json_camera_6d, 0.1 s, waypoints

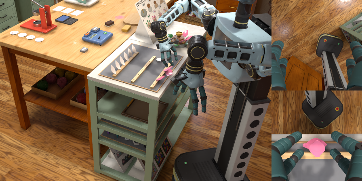R 207 -168 1878, 37 84 39, -43 53 -73, 50, tips 19 -33 131, 19 33 131, -19 33 131, -19 -33 131. L 198 36 1198, -3 81 59, -48 -53 70, 112, tips 19 66 131, 19 -66 131, -19 -66 131, -19 66 131. Base. Camera 1918, 3 -81 -59
{"right": {"position": [0.207, -0.168, 1.878], "rotation": [0.824, -0.105, -0.557, -0.430, 0.526, -0.734], "gripper": 0.050, "thumb": [0.019, -0.033, 0.131], "index": [0.019, 0.033, 0.131], "middle": [-0.019, 0.033, 0.131], "ring": [-0.019, -0.033, 0.131]}, "left": {"position": [0.198, 0.036, 1.198], "rotation": [-0.879, 0.260, -0.399, -0.475, -0.532, 0.701], "gripper": 0.112, "thumb": [0.019, 0.066, 0.131], "index": [0.019, -0.066, 0.131], "middle": [-0.019, -0.066, 0.131], "ring": [-0.019, 0.066, 0.131]}, "base": [0.000, 0.000, 0.000]}

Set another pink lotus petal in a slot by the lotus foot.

{"right": {"position": [0.206, -0.151, 1.889], "rotation": [0.833, -0.107, -0.544, -0.418, 0.523, -0.743], "gripper": 0.050, "thumb": [0.019, -0.033, 0.131], "index": [0.019, 0.033, 0.131], "middle": [-0.019, 0.033, 0.131], "ring": [-0.019, -0.033, 0.131]}, "left": {"position": [0.197, 0.036, 1.198], "rotation": [-0.882, 0.259, -0.394, -0.471, -0.532, 0.704], "gripper": 0.112, "thumb": [0.019, 0.066, 0.131], "index": [0.019, -0.066, 0.131], "middle": [-0.019, -0.066, 0.131], "ring": [-0.019, 0.066, 0.131]}, "base": [0.000, 0.000, 0.000]}
